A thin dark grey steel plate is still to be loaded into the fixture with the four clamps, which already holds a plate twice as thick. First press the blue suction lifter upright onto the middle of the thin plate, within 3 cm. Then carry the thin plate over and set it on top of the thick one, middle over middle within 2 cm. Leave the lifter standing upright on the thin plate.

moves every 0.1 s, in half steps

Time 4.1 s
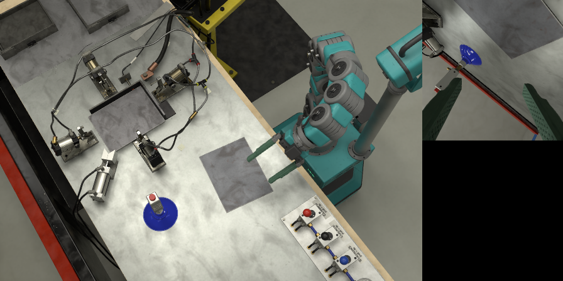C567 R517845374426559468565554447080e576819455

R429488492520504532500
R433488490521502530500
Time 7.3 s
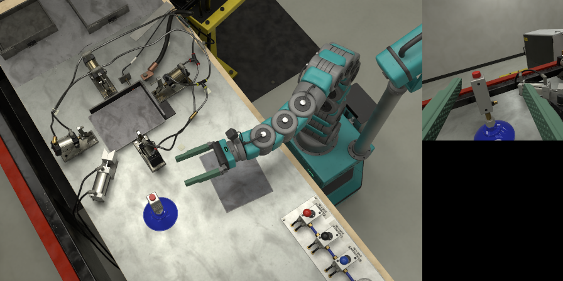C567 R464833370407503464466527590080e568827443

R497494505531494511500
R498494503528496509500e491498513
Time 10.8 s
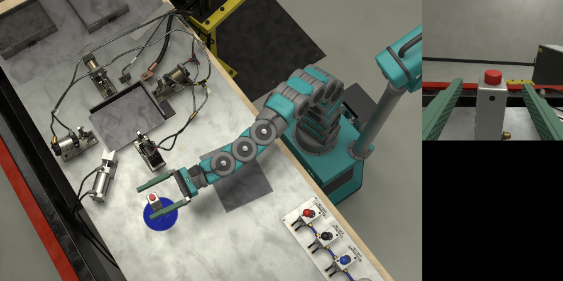C567 R439843349411503455455500589073e544834425

R501498503500500500460
R501498503500500500460
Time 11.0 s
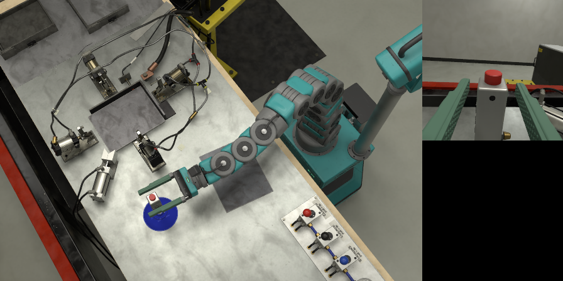C567 R439843349411503455455500589055e544834425

R501498503500500500460
R501498503500500500460
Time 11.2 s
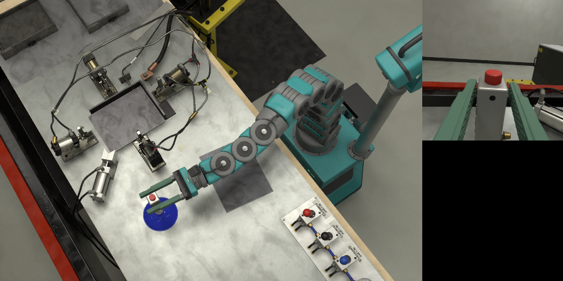C567 R439843349411503455455500589037e544834425

R501498503500500500460
hold
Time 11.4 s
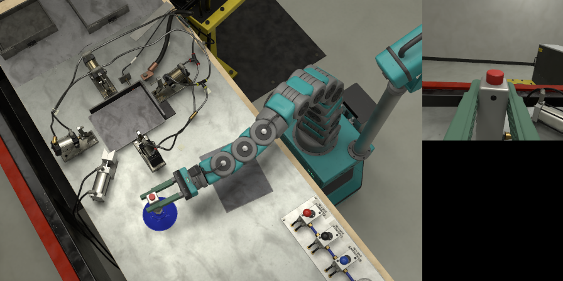C567 R439843349411503455455500589030e544834425

hold
R501496506
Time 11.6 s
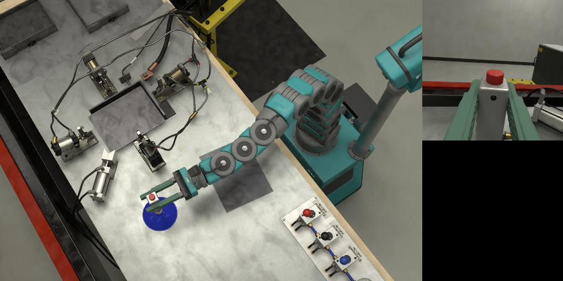C567 R439843349411503455455500589030e544834424

R505490510
R511480517
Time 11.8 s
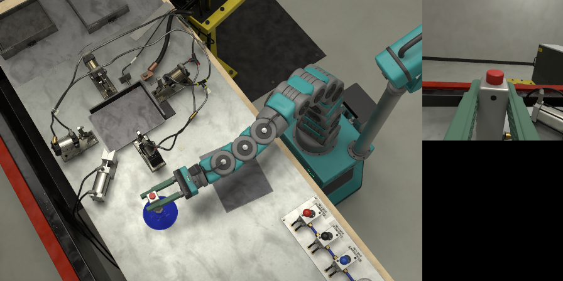C567 R439842350411503455455500589030e544834425

R521468526500498500500
R535462534500494500500
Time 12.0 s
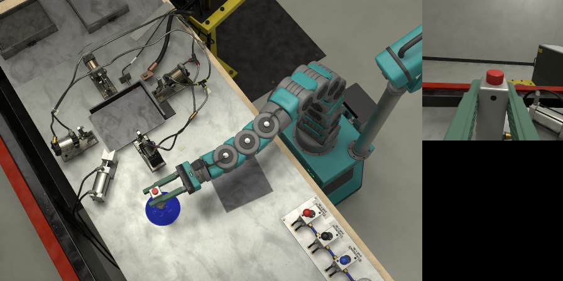C567 R442839353411503454454500589030e546832428

R555462543499490502500e539480566
R574466548499484502500e544482586
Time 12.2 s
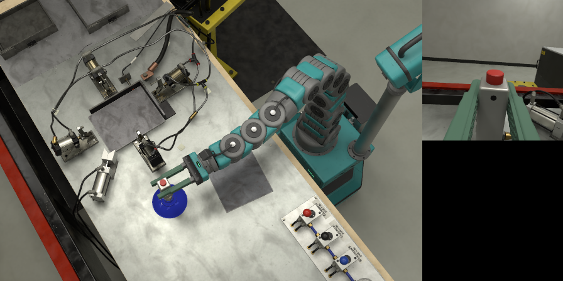C567 R449835358414502450450500586030e551830435

R585476545497476501500
R594486539497472501500
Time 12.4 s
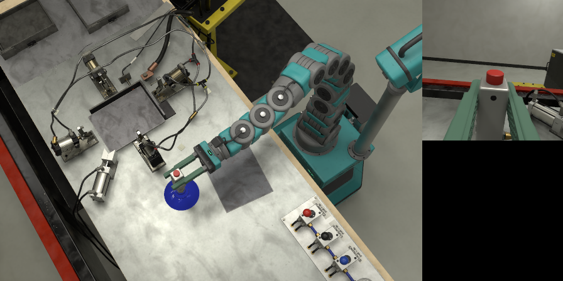C567 R459833363419501442442501581030e555829447

R596488536499468502500
R595490533500466500500
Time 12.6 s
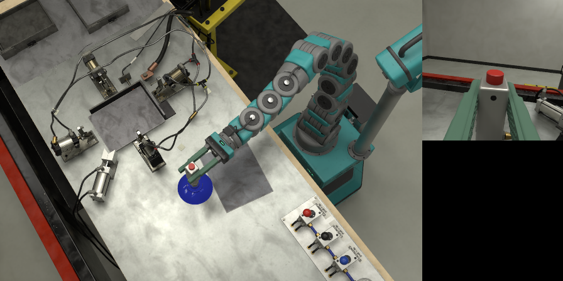C567 R470832367426501432432501574030e559830459

R589486532500464500500
R583490530502464501500
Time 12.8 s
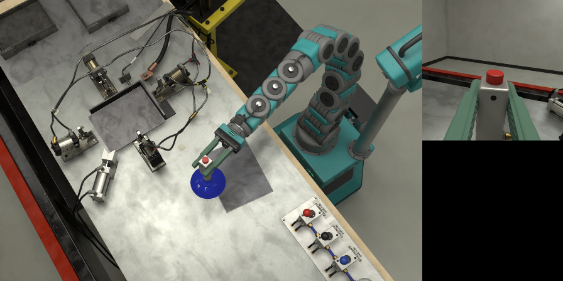C567 R479831370436501424424502564030e564830467

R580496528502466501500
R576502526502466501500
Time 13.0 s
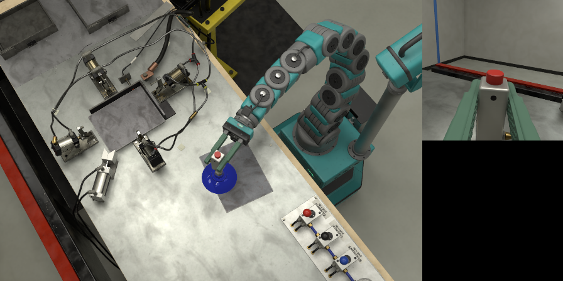C567 R488832373445502416416501555030e568831474

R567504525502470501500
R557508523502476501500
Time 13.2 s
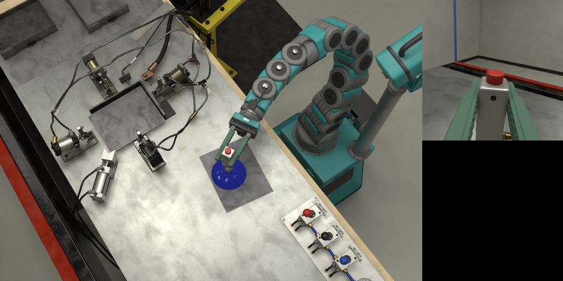C567 R496833376454502411411501546030e572832479

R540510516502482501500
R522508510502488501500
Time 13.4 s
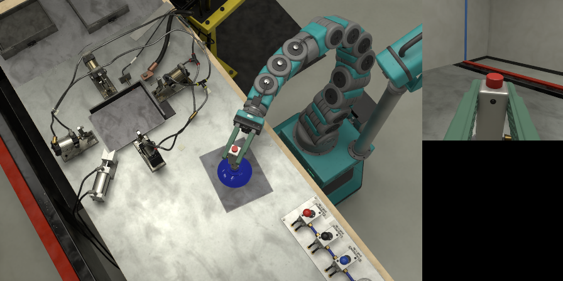C567 R500834377459502409409501541028e573833482

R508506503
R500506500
